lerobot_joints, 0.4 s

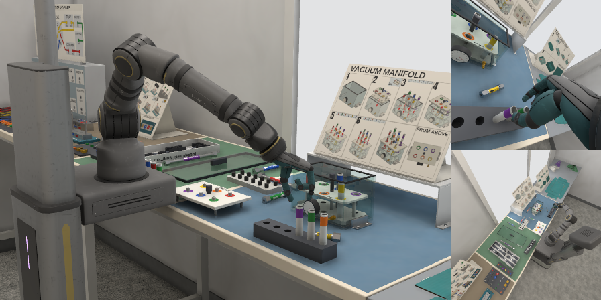R joints 112 41 42 91 8 26 -54, 233 -509 128, 7 -6 -100, 79 -61 9, 17, tips 13 19 104, 12 60 106, 5 37 62. Torso joints 583. Base. Camera -734 -1439 553, 61 76 -23, 78 -63 0
{"j1.pos": 112.0, "j2.pos": 40.9, "j3.pos": 42.0, "j4.pos": 90.7, "j5.pos": 8.1, "j6.pos": 25.6, "j7.pos": -53.9, "grip.pos": 21, "thumb_x.pos": 12.8, "thumb_y.pos": 19.1, "thumb_z.pos": 104.4, "index_x.pos": 12.5, "index_y.pos": 60.0, "index_z.pos": 105.7, "middle_x.pos": 5.3, "middle_y.pos": 36.8, "middle_z.pos": 62.1, "t1.pos": 582.6, "forward.pos": 0.0, "left.pos": 0.0, "turn_left.pos": 0.0}

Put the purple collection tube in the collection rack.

{"j1.pos": 111.6, "j2.pos": 44.1, "j3.pos": 41.5, "j4.pos": 91.1, "j5.pos": 7.5, "j6.pos": 22.7, "j7.pos": -55.4, "grip.pos": 21, "thumb_x.pos": 13.0, "thumb_y.pos": 19.4, "thumb_z.pos": 104.4, "index_x.pos": 12.3, "index_y.pos": 59.8, "index_z.pos": 105.6, "middle_x.pos": 5.2, "middle_y.pos": 36.8, "middle_z.pos": 62.2, "t1.pos": 582.7, "forward.pos": 0.0, "left.pos": -0.1, "turn_left.pos": 0.0}
